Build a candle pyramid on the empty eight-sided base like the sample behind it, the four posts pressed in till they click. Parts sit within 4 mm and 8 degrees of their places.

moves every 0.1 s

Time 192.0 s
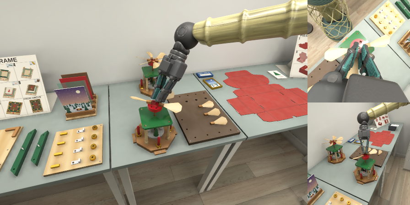C541 R507590362460583461432501573013e622510315

hold
hold
R499495500
R500486500
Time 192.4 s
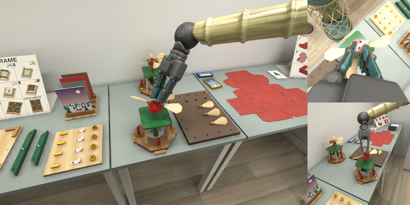C541 R507589362460583461432501573020e622509315

R508481501500502500504
R522480503500505500500e519497483
R538488505500509500500e531502476
R553501507500512500500
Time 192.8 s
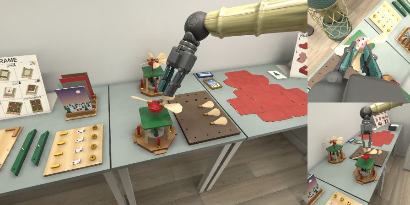C541 R516582363457583465437501578024e630508308

R560513507500513500500
R561521507500514500500
R559527508500514499500
R556532508500513499500
